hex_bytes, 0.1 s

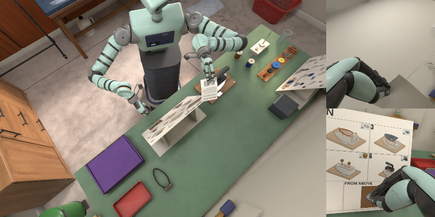R -126 935 353, 56 82 10, 19 -1 -98, 0, tips 12 34 104, 17 42 105, 3 40 104. L 177 653 396, 16 50 -85, -10 87 49, 0, tips 12 -35 103, 19 -41 105, 2 -43 105. Base. Camera 1078, -4 93 36, 100 5 0

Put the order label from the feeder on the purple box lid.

800800800800800800FE8800800800800800800800800800800800800800800800FFF80080080080080080080080080082375281F
